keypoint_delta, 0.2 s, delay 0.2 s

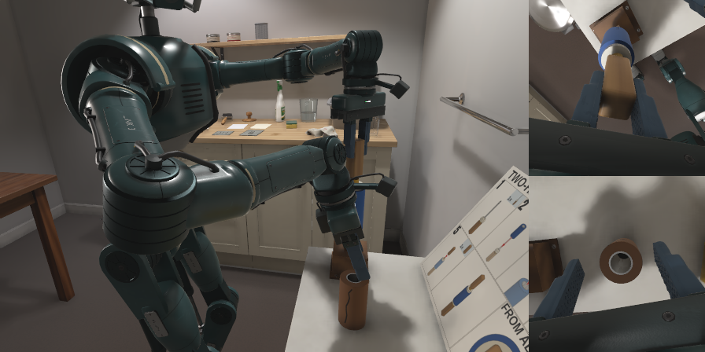R 159 349 508, 33 94 -4, -14 1 -99, 72. L 191 192 680, 0 100 0, -86 0 -52, 27. Base. Camera 1291, -1 34 94, 100 4 0

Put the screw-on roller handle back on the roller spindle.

R500500500 L501503500484499490512501510 B500500500
